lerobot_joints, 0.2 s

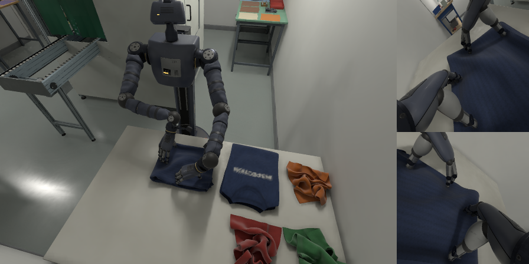R joints 65 -1 -88 81 28 -90 92, 540 98 853, 0 0 -100, 98 -18 0, 96, tips 15 -13 123, 21 106 124, 4 106 126, -12 107 121, -28 102 104. L joints 61 24 -41 39 83 -81 -80, 658 237 849, 0 0 -100, -17 99 0, 96, tips 15 12 123, 21 -106 124, 4 -106 125, -12 -107 122, -28 -104 102. Torso joints 702. Base. Camera 1119 396 1767, -64 -15 -75, -22 98 -1
{"right_j1.pos": 65.1, "right_j2.pos": -0.7, "right_j3.pos": -87.7, "right_j4.pos": 80.9, "right_j5.pos": 27.8, "right_j6.pos": -90.0, "right_j7.pos": 92.3, "right_grip.pos": 100, "right_thumb_x.pos": 14.7, "right_thumb_y.pos": -12.6, "right_thumb_z.pos": 122.8, "right_index_x.pos": 21.1, "right_index_y.pos": 105.9, "right_index_z.pos": 124.1, "right_middle_x.pos": 3.8, "right_middle_y.pos": 106.5, "right_middle_z.pos": 125.6, "right_ring_x.pos": -12.4, "right_ring_y.pos": 107.0, "right_ring_z.pos": 121.3, "right_little_x.pos": -27.5, "right_little_y.pos": 101.6, "right_little_z.pos": 103.7, "left_j1.pos": 60.7, "left_j2.pos": 24.0, "left_j3.pos": -41.3, "left_j4.pos": 38.7, "left_j5.pos": 82.9, "left_j6.pos": -81.1, "left_j7.pos": -80.2, "left_grip.pos": 100, "left_thumb_x.pos": 14.9, "left_thumb_y.pos": 12.0, "left_thumb_z.pos": 122.9, "left_index_x.pos": 21.0, "left_index_y.pos": -105.5, "left_index_z.pos": 124.1, "left_middle_x.pos": 4.1, "left_middle_y.pos": -106.2, "left_middle_z.pos": 125.4, "left_ring_x.pos": -12.1, "left_ring_y.pos": -107.1, "left_ring_z.pos": 121.7, "left_little_x.pos": -27.7, "left_little_y.pos": -103.9, "left_little_z.pos": 102.5, "t1.pos": 701.9, "forward.pos": 0.0, "left.pos": 0.0, "turn_left.pos": 0.0}

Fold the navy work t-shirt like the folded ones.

{"right_j1.pos": 64.6, "right_j2.pos": -0.9, "right_j3.pos": -88.5, "right_j4.pos": 80.0, "right_j5.pos": 27.4, "right_j6.pos": -88.9, "right_j7.pos": 92.8, "right_grip.pos": 100, "right_thumb_x.pos": 14.9, "right_thumb_y.pos": -12.6, "right_thumb_z.pos": 122.8, "right_index_x.pos": 21.0, "right_index_y.pos": 106.0, "right_index_z.pos": 124.2, "right_middle_x.pos": 3.9, "right_middle_y.pos": 106.7, "right_middle_z.pos": 125.8, "right_ring_x.pos": -12.4, "right_ring_y.pos": 107.2, "right_ring_z.pos": 121.3, "right_little_x.pos": -27.7, "right_little_y.pos": 104.2, "right_little_z.pos": 102.5, "left_j1.pos": 60.6, "left_j2.pos": 23.5, "left_j3.pos": -41.3, "left_j4.pos": 37.3, "left_j5.pos": 82.7, "left_j6.pos": -80.6, "left_j7.pos": -81.3, "left_grip.pos": 100, "left_thumb_x.pos": 14.9, "left_thumb_y.pos": 12.6, "left_thumb_z.pos": 122.8, "left_index_x.pos": 20.9, "left_index_y.pos": -105.7, "left_index_z.pos": 124.0, "left_middle_x.pos": 4.2, "left_middle_y.pos": -106.5, "left_middle_z.pos": 124.8, "left_ring_x.pos": -12.0, "left_ring_y.pos": -107.2, "left_ring_z.pos": 121.6, "left_little_x.pos": -27.6, "left_little_y.pos": -104.2, "left_little_z.pos": 102.5, "t1.pos": 701.6, "forward.pos": 0.0, "left.pos": 0.0, "turn_left.pos": 0.0}
